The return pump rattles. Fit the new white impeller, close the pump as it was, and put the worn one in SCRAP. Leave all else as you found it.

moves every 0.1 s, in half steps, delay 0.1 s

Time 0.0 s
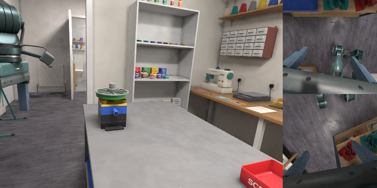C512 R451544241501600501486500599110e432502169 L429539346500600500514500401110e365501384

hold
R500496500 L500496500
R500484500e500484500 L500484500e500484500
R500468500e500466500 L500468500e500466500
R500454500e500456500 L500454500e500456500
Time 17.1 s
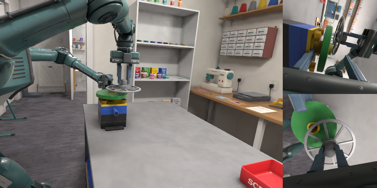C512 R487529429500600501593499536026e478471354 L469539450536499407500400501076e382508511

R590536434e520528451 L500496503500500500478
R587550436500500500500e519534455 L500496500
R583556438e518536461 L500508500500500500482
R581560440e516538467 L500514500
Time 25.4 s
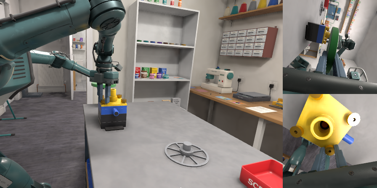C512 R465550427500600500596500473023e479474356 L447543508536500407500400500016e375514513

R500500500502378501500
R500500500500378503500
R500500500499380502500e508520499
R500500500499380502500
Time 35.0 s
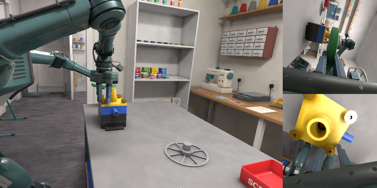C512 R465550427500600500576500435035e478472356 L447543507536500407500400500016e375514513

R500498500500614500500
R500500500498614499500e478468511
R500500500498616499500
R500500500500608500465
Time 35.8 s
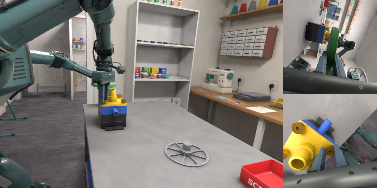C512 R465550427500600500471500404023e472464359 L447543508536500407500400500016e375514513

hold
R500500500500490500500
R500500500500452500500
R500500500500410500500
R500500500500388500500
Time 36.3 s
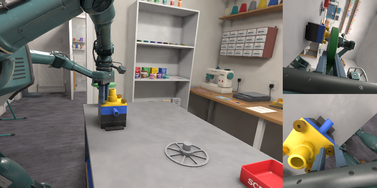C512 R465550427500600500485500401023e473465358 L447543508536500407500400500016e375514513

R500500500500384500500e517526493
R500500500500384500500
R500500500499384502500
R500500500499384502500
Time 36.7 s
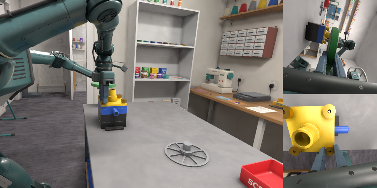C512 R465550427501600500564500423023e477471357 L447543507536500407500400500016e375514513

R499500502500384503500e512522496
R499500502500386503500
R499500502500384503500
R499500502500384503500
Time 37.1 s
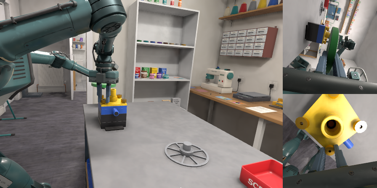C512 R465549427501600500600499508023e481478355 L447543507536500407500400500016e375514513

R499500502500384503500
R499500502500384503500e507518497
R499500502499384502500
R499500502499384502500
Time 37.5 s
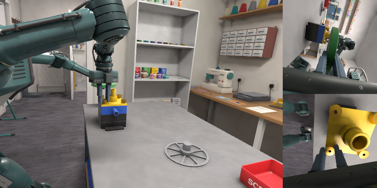C512 R465549427501600500567499574023e482481355 L447543507536500407500400500016e375514513

R499500502499384502500
R499500502499384502500e506516499
R499500502499384502500
R499500502499384502500
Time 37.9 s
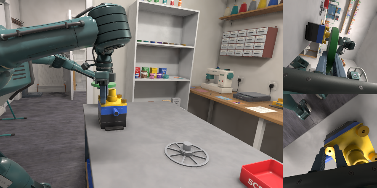C512 R465549427501600501488499599023e484485354 L447543507536500407500400500016e375514513

R497500500499384502500
R497500500499384502500e502512504
R500500500497392500500
R500500500497432500500
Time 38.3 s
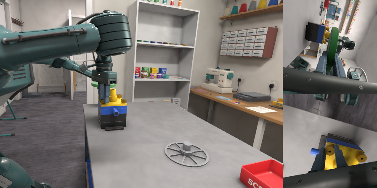C512 R465549427501600501412500547023e485489354 L447543507536500407500400500016e375514513

hold
R500500500500496500500
hold
hold
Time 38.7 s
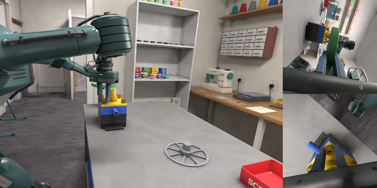C512 R465549427500600501404500529023e485490354 L447543508536500407500400500016e375514513

R500500500500500500512
hold
hold
hold
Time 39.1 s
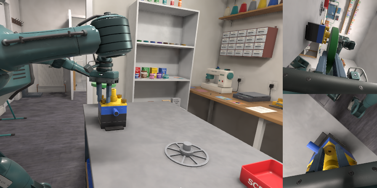C512 R465549427500600501404500528035e485490354 L447543507536500407500400500016e375514513

R500500500500508500500
R500500500500548500500
R500500500500590500500
R500500500500612500500e495484504
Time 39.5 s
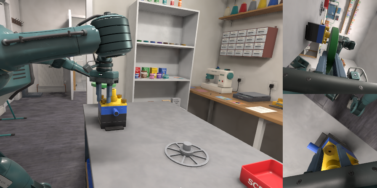C512 R465549427500600501409500542035e485490354 L447543507536500407500400500016e375514513

R498500499500616500500
R498500499500616500500
R500500500500616500500e493478503
R500500500500616500500
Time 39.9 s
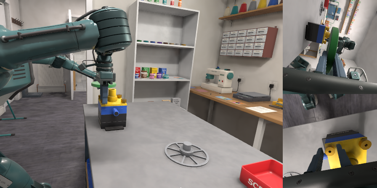C512 R465549427500600501471500596035e484487354 L447543508536500407500400500016e375514513

R500500500500614500500
R500500500500616500500
R500500500498616499500
R500500500498616499500e490476503
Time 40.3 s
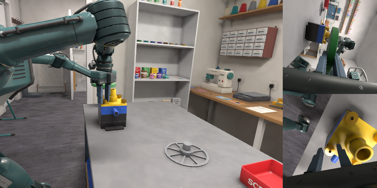C512 R465549427500600500562500579035e483482355 L447543508536500407500400500016e375514513

R500500500500616500500
R500498500501616498500
R500500500501614498500
R500500500500614500500e487472505
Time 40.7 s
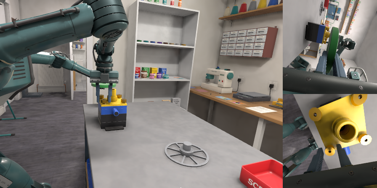C512 R465549427500600500599500515035e481478355 L447543507536500407500400500016e375514513

R500500500500616500500
R500498500498616499500
R500500500500616500500
R500500500500616500500
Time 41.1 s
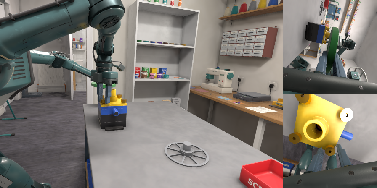C512 R465549427500600500569500428035e478471357 L447543508536500407500400500016e375514513

R500500500498616499500e479468509
R500498500498616499500
R500500500501606498465
R500500500501566498500
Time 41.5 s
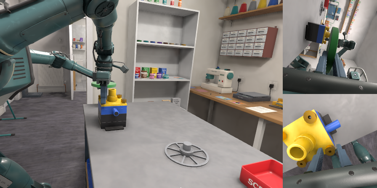C512 R465549427500600500491500400035e473465358 L447543508536500407500400500016e375514513

R500500500500526500500
hold
R500500500500492500500
R500500500500448500500
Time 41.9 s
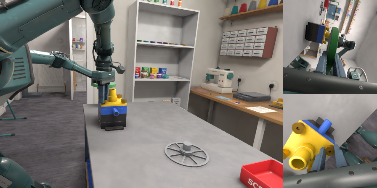C512 R465549427500600501471501404023e473464358 L447543507536500407500400500016e375514513

R500500500499404502500
R500500500499384502500
R500500500500380500500e519528494
R500500500500378500500
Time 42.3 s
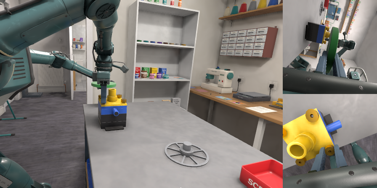C512 R465549427500600500528500404023e476469357 L447543507536500407500400500016e375514513

R500500500499378502500
R500500500499380502500
R500500500500378500500e511524498
R500500500500378500500
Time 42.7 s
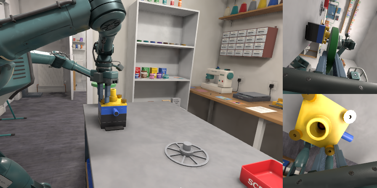C512 R465549427500600500593500462023e480475356 L447543508536500407500400500016e375514513

R499500502499378502500
R499500502499378502500e508522499
R499500502499378502500
R499500502499380502500
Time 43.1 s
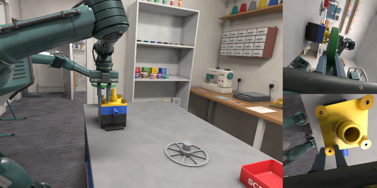C512 R465549427501600500581499559023e482481355 L447543507536500407500400500016e375514513

R499500502500380503500
R499500502499378502500e506516499
R499500502499378502500
R499500502499378502500
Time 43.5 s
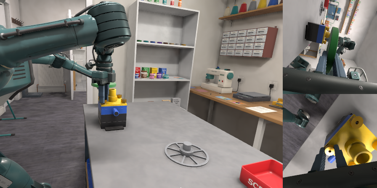C512 R465549427501600501505499600023e484485354 L447543507536500407500400500016e375514513

R499498502499378502500
R499498502499378502500e503512502
R499496502499378502500
R498494499499378502500
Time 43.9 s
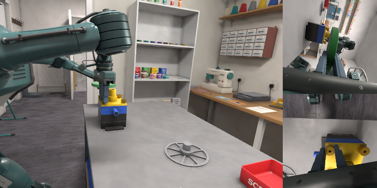C512 R465549427500600501433500574023e485488354 L447543507536500407500400500016e375514513

R500496500500388500500
R500496500500430500500
R500498500500474500500
hold
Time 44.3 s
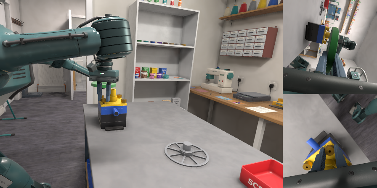C512 R465548427500600500400500509023e485491355 L447543508536500407500400500016e375514513

R500500500
R500498500500500500500
R500490500
R504478498500506500500
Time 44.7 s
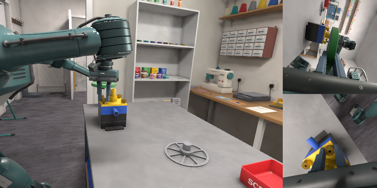C512 R465548427500600500400500506023e485491355 L447543507536500407500400500016e375514513

R523474492500542500500e498478486
R545478485500582500500e499478477
R560494481500600500500e502488470
R567512478500604500500
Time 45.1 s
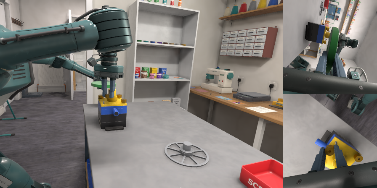C512 R471543425500600501411500545023e485487352 L447543507536500407500400500016e375514513

R568520480498606499500
R567524478498606499500
R563532481501606498500
R560540481501606498500e504510483
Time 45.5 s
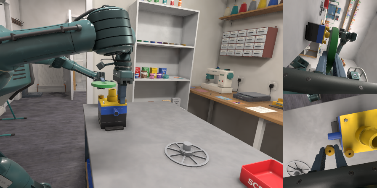C512 R486548421500600500468500595023e486488346 L447543508536500407500400500016e375514513

R554546482500606500500e504510488
R552550482500606500500e504514491
R552552482498606499500
R553550484500604497500
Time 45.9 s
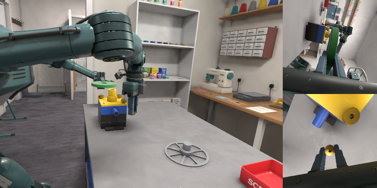C512 R498558417500600500545500589023e487491343 L447543508536500407500400500016e375514513

R550552484500604497500
R546552486501604498500
R537552489501594498500
R526548491500578500500
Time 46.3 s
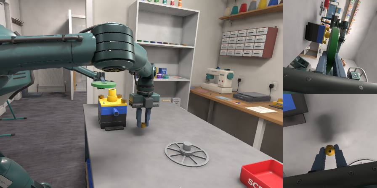C512 R508569413500600500595500532023e488496343 L447543507536500407500400500016e375514513

R512542496500546500500
R504532498500518500500
R500518500
hold
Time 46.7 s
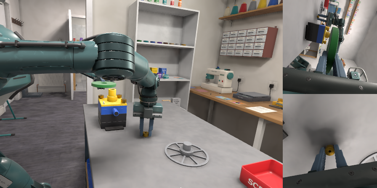C512 R511577412500600500600500503023e488501344 L447543507536500407500400500016e375514513

hold
hold
R500504500500498500512
hold
hold
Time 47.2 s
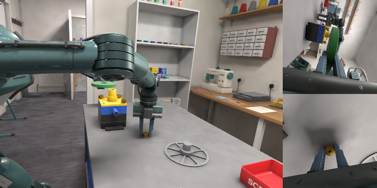C512 R511577413500600500600500504030e488501344 L447543507536500407500400500016e375514513

R500500500500500500500
R500490500e499488502
R500472500
R494448508500522500500
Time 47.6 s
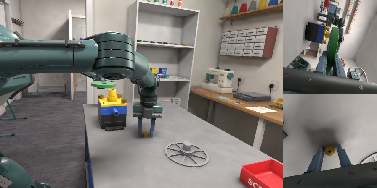C512 R511576412500600500600500504035e488501344 L447543507536500407500400500016e375514513

R485432518500562500500
R475426532500590500500
R467428540498600499500
R462430547498604499500e485452536
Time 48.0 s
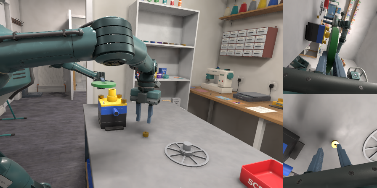C512 R506560419500600500586500449035e487491347 L447543507536500407500400500016e375514513

R461432548500604500500e481450541
R461436551500604500500
R460440553500604500500
R455444557500606500500
